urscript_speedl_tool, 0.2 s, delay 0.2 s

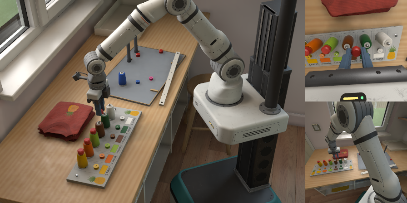R -232 1049 1355, 0 100 1, 28 -1 96, 23. Base. Camera 1176, -1 60 80, 100 2 0

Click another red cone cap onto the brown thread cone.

speedl(in_tool([0.003, -0.008, 0.005, 0.00, 0.00, 0.00]), a=5)
rq_move(215)
set_base([0.000, 0.000, 0.00])
